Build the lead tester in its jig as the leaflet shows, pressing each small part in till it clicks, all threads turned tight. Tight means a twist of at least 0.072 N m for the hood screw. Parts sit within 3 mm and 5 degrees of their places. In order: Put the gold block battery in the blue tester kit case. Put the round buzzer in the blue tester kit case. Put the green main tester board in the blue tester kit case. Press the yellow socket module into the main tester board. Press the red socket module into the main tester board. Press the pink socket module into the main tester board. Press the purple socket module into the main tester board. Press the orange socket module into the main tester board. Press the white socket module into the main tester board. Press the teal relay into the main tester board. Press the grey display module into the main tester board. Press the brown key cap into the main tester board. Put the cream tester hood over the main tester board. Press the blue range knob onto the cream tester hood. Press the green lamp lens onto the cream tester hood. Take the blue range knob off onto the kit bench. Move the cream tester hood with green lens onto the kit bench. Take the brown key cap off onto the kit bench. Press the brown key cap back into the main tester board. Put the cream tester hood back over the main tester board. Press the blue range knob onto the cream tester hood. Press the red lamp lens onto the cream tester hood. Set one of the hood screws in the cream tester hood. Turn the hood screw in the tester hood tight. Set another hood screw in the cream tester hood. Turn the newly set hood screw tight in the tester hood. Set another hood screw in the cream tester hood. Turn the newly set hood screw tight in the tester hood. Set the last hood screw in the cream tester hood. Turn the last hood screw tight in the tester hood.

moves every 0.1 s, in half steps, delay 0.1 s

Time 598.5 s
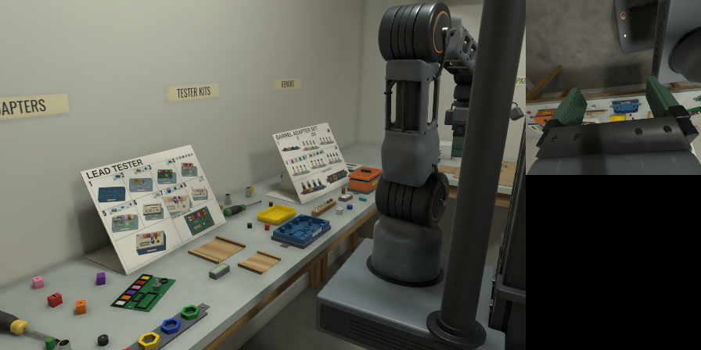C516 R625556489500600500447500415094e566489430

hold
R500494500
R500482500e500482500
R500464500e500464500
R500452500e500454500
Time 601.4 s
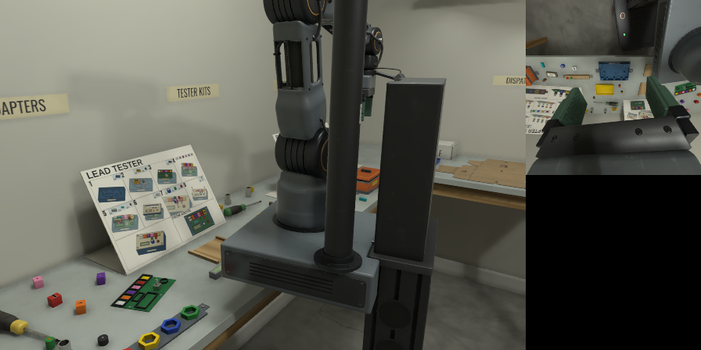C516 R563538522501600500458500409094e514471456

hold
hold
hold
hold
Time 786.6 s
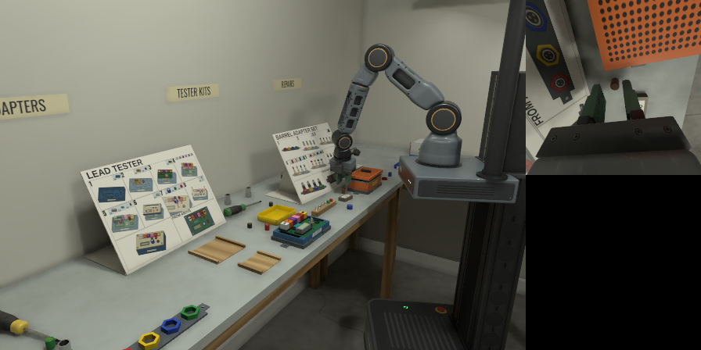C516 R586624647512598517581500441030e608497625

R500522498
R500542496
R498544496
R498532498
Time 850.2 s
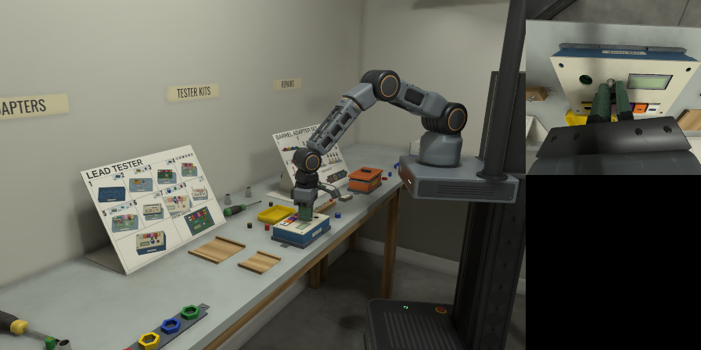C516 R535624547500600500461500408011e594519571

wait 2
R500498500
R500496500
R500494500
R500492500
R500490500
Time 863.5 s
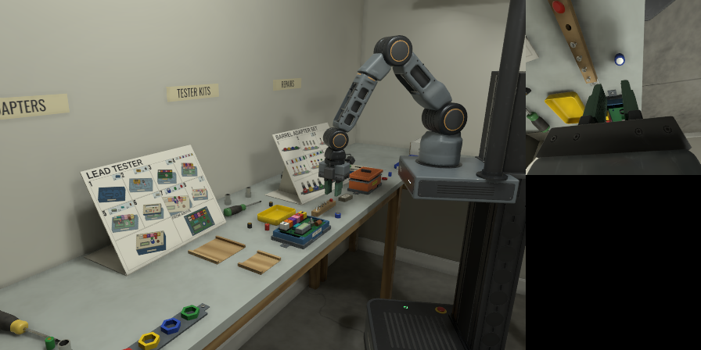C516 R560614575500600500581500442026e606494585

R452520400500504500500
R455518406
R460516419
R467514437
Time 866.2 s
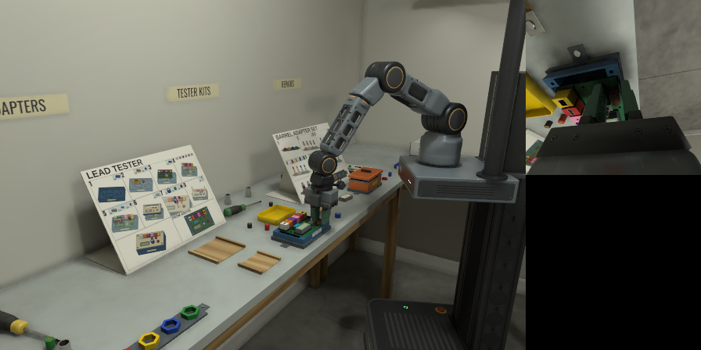C516 R547627549500600500579500439026e597512571

R500502498
R500502500
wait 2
R500500500
hold
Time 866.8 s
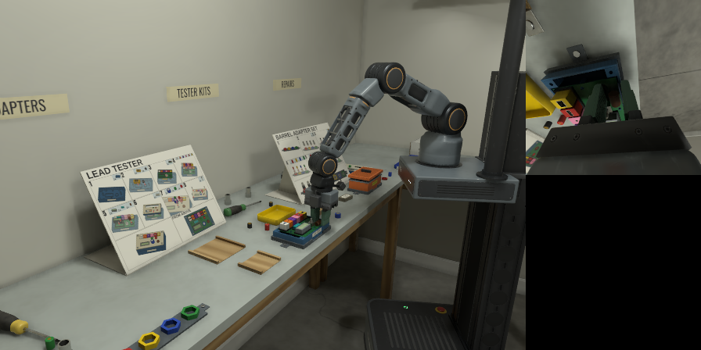C516 R547627549500600501579501439026e597513570

hold
hold
hold
hold
R500500500500500500474
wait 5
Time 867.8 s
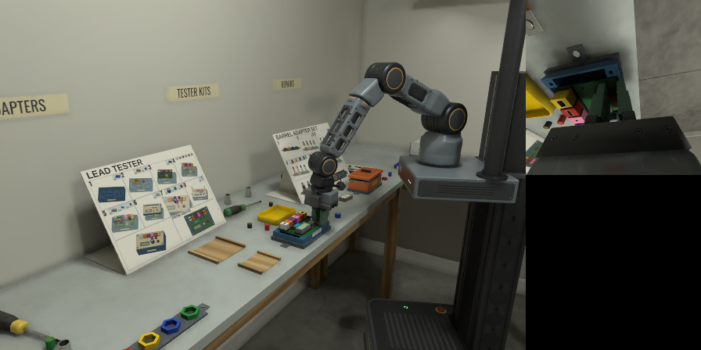C516 R547627549500600501579501439014e597513570

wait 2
R500484500
R500466500
R500458500
R502460502
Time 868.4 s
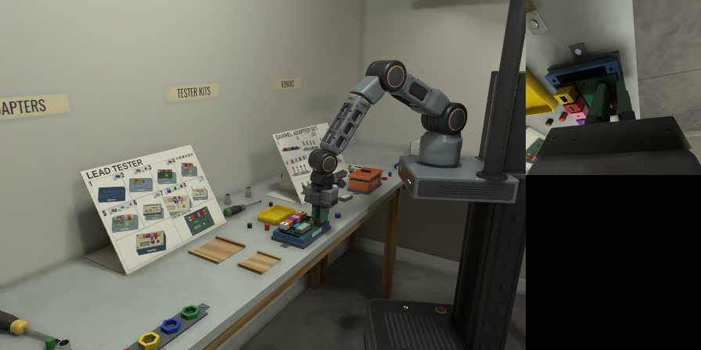C516 R547622548499600501579501439014e599509571

R506460502502498496500
R517464507507494492500
R546490524521486482500
R571516544536476473500
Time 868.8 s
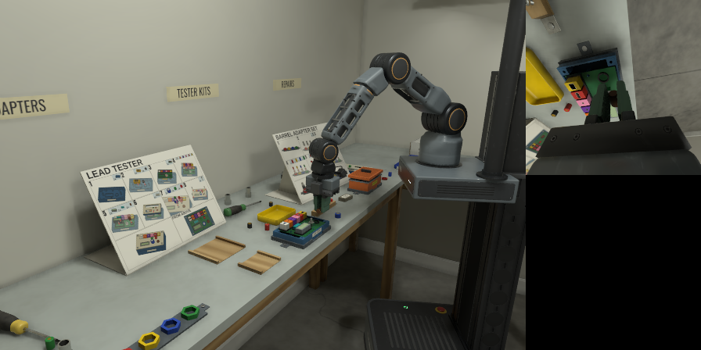C516 R552615551506600508582500443014e602505571

R576526556547472470500
R569518562550470472500
R557508565554470476500
R545502564554468480500
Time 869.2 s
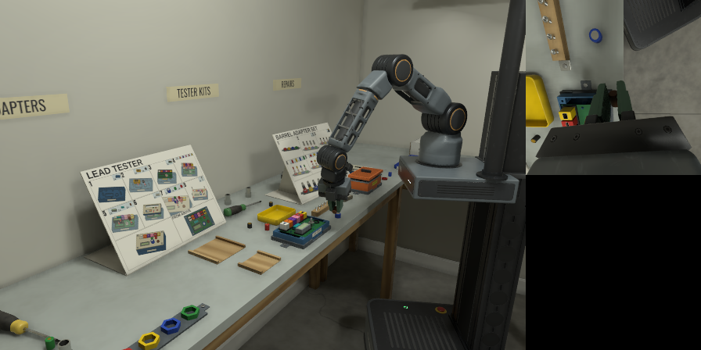C516 R565619562519590539591499459014e602509566

R532496559553466486500
R522490556553462490500
R508486547553460494500
R497484538550458498500
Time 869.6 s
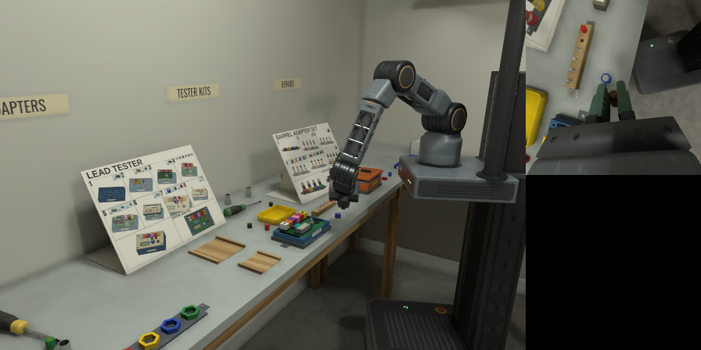C516 R571617575509562578599501488014e603513560

R486486523546454504500
R481488513542450505500
R476492498536448507500
R471496486531446508500
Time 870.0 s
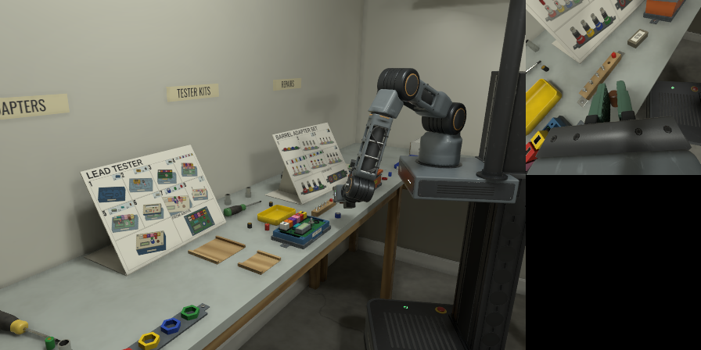C516 R568615579482538591598502519014e604519553

R470506470525442508500
R473516462518442505500
R481532466510456503500
R490544477506472500500
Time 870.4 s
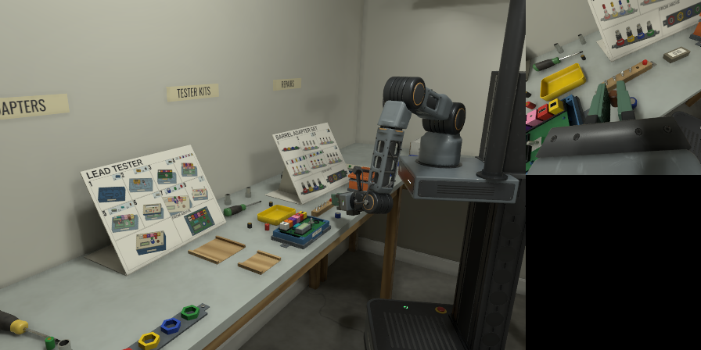C516 R562618571442522579581501559014e607526547

R495546490
R498538496500496500500
R500522500
hold
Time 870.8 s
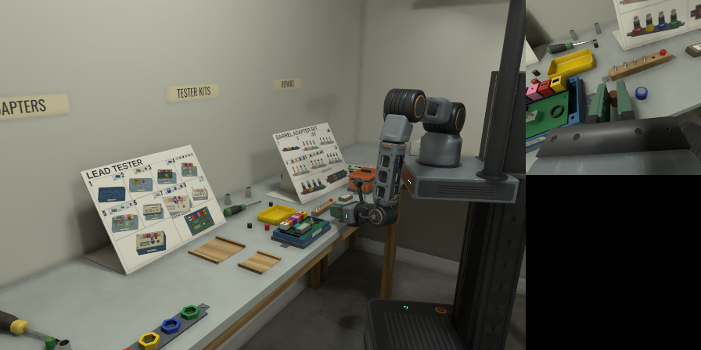C516 R561626570438521576577500564014e606533545

hold
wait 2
R500502500
R500508500
R500512502
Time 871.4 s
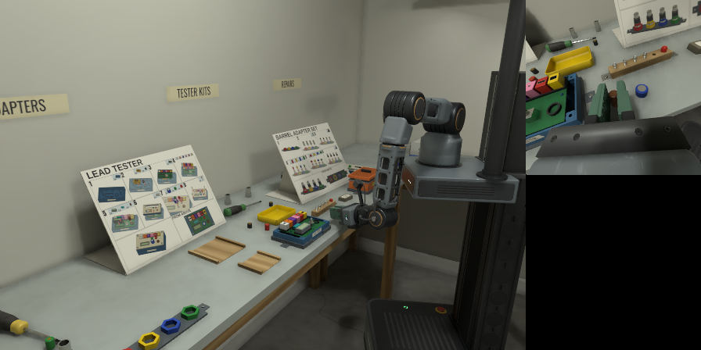C516 R561626570438521576577500564014e606534545

R500510502
R500508500
R500508500
R500508500
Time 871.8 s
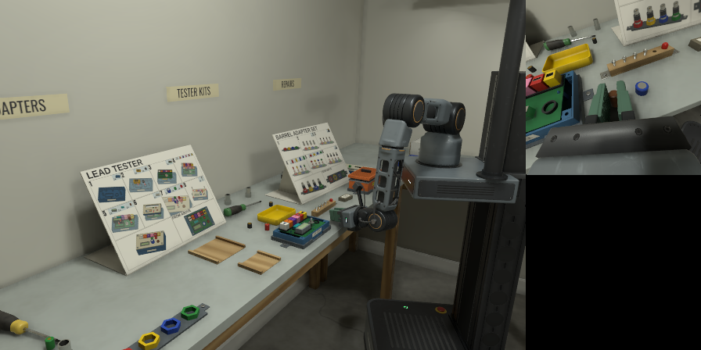C516 R561629570438521576577500563014e606536545

R500508500
R500506500
R500506500
R500500500
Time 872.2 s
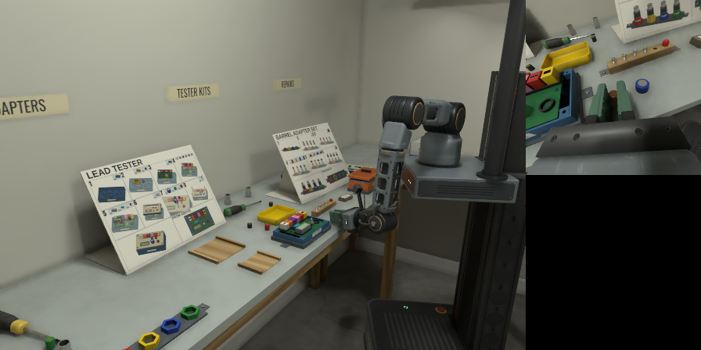C516 R561630570438520576577500563014e605537545

hold
hold
hold
hold
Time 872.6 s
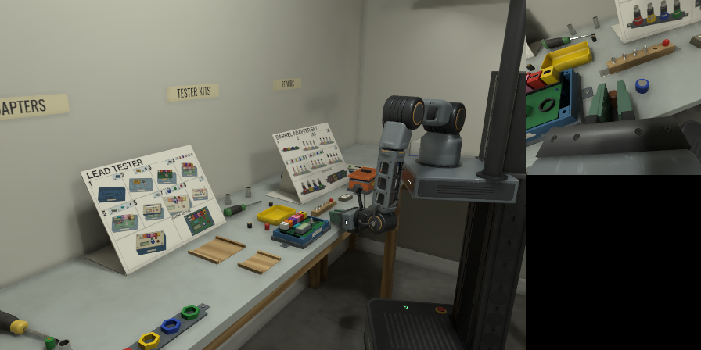C516 R561630570438521576577500564014e605537545

hold
hold
R500500500500500500518
hold
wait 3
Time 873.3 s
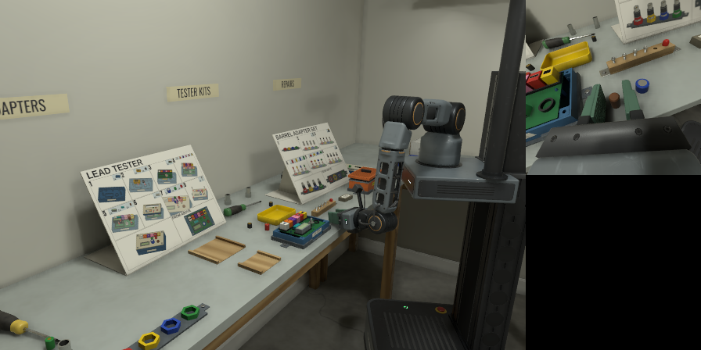C516 R561630570438521576577500564032e605537545

hold
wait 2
R500484500
R500468500
R500458502
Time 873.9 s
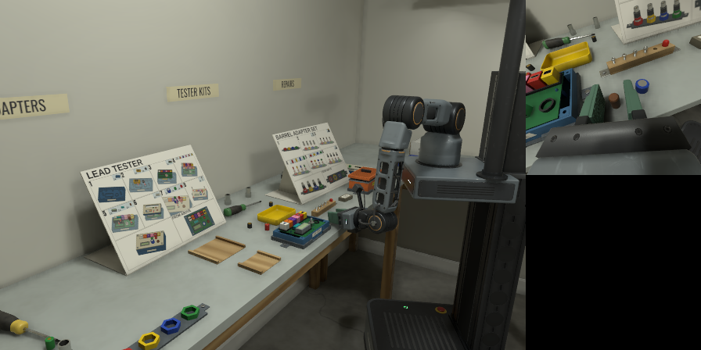C516 R561626570438521576577500564032e606534545

R500460502496500500500
R498470502480504498500
R498484502464508499500
R498496502450512498500
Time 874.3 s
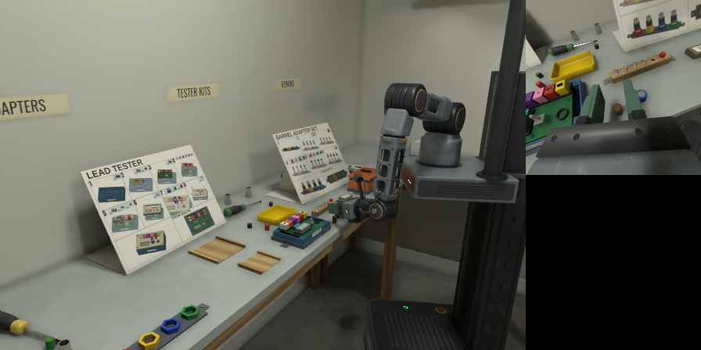C516 R561620570440532573579508561032e607523548

R500502500442514496500
R502504498440518493500
R502506498442520492500
R502506498444524492500
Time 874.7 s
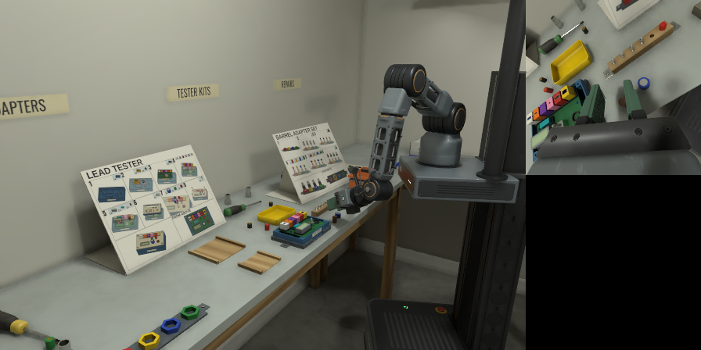C516 R562621570451563560586527543032e607510556

R502504496445528490500
R502504496447530488500
R502504496449530484500
R504504496451532482500
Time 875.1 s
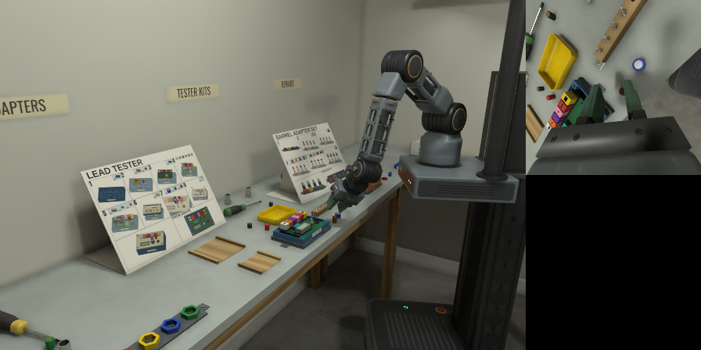C516 R562622569466584543594531515032e607502566

R506502496451534480497
R504502496456534478500
R502500496460532479500
R504500494466530479500
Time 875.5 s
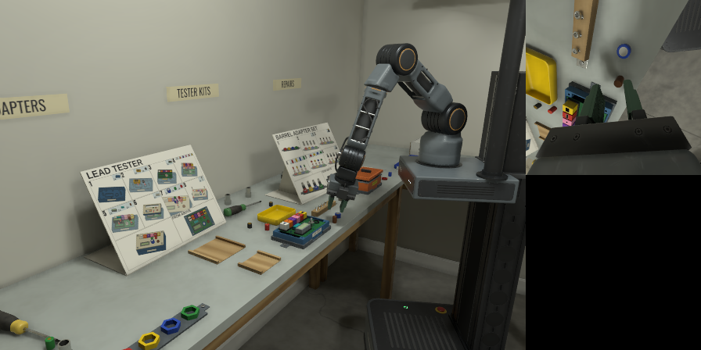C516 R563622568486598517597517483029e605498576

R504500494469528480500
R502508498479518484500
R496516504
R498514504498502498500
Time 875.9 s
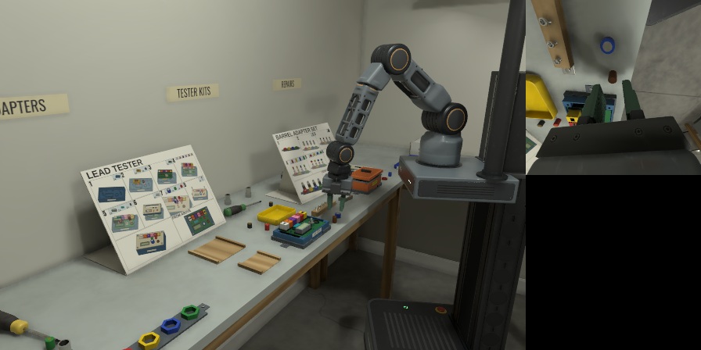C516 R563624568499600500594501465029e602500580

hold
hold
hold
hold
R500520500
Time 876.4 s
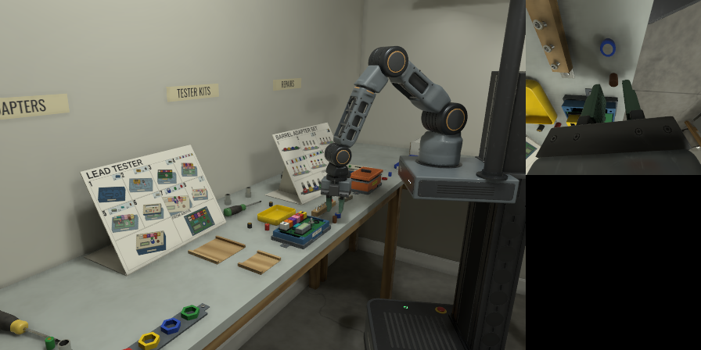C516 R563624568500600500594500465029e602500580

R500540500
R500544500
R500534500
R500518500
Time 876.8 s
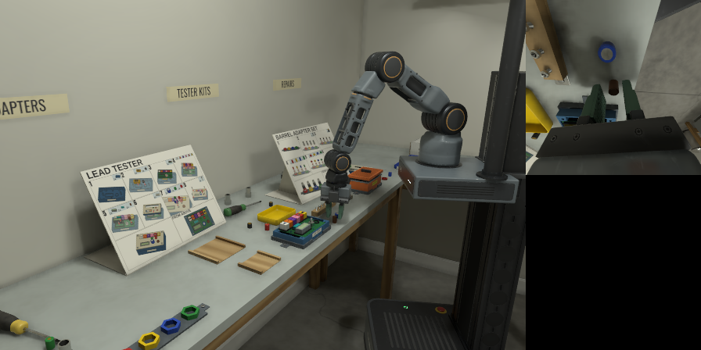C516 R563632568500600500594500465029e598506579

hold
hold
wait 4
R500500500498500498471
hold
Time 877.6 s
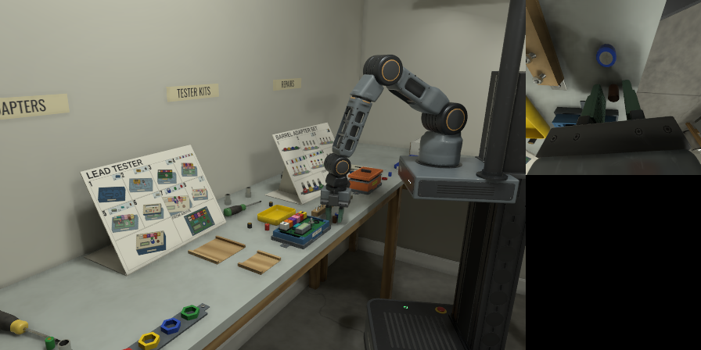C516 R563633568500600500594500465029e597507579

R500500500500500500500
hold
hold
hold
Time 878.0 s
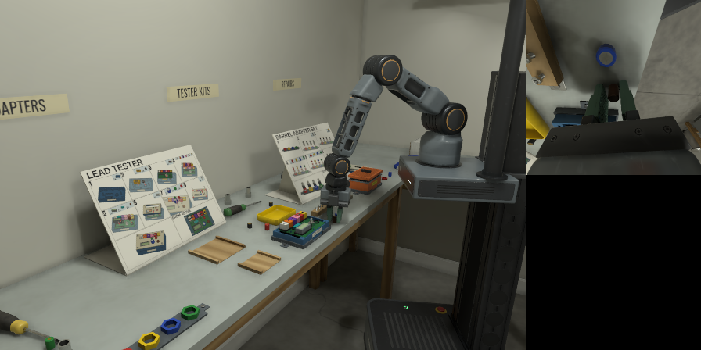C516 R563633568500600500594500465015e597507579

hold
hold
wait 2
R500486500
R500470500
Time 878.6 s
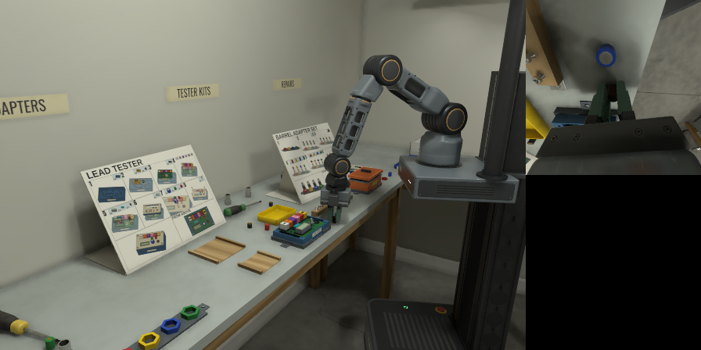C516 R563632568500600500594500465014e598506579

R500458500
R496452496
R479444482
R461442465
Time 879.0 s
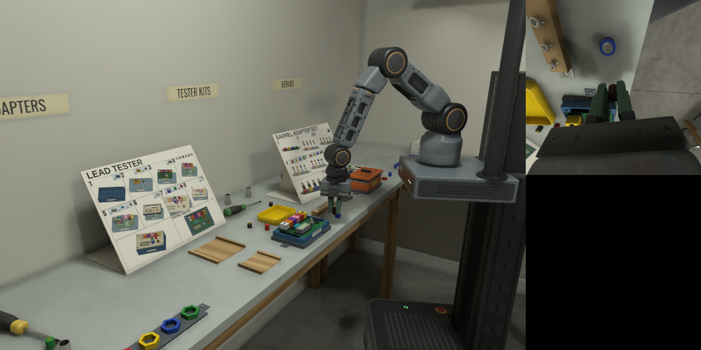C516 R560620566500600500594500465014e602500580

R448456452
R440474447
R444490451
R453498458
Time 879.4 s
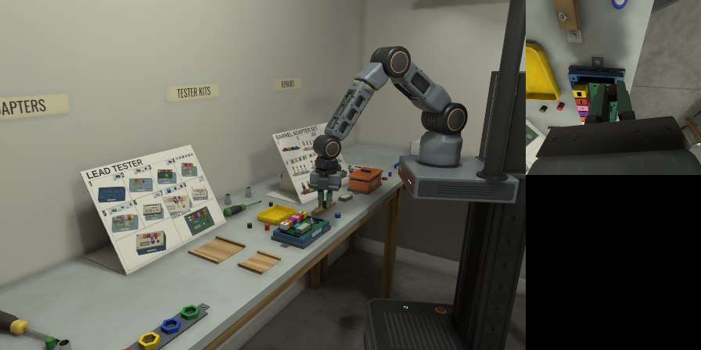C516 R548615555501600500594500465014e602502576

R470506472
R483512485
R492510493
R496504498
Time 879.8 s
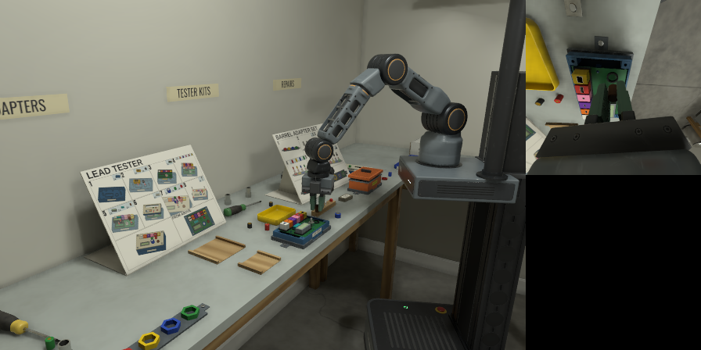C516 R545617552500600500594500465014e599507574

hold
hold
hold
R500516500
R498532500502500502500
